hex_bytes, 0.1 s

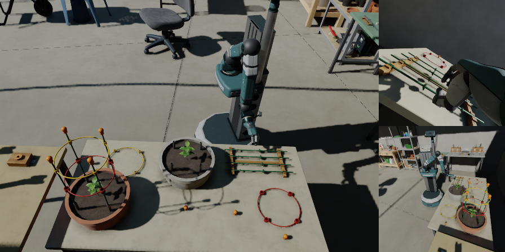R 411 1213 1047, 21 90 -39, -5 -39 -92, 9, tips 18 30 106, 18 64 108, 6 43 74. Base. Camera 1911, 1 71 70, 100 -2 0

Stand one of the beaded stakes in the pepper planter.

802801879800800800E8B800800800800800800800800800800800800
